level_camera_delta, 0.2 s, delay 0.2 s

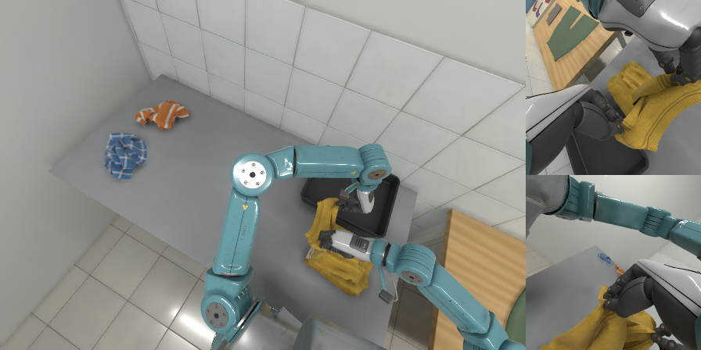R 225 676 148, -30 94 18, -81 -35 47, 0, tips 13 36 124, 21 48 125, 6 51 126. L 292 674 268, -36 91 21, -79 -42 45, 0, tips 15 -38 125, 22 -49 125, 4 -48 124. Base. Camera 1692, 6 88 47, 100 -7 0

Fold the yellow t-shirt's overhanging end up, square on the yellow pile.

R514497491501499504500t507538480i497476486m499486492 L517487491503500505500t506461479i496527485m502510494
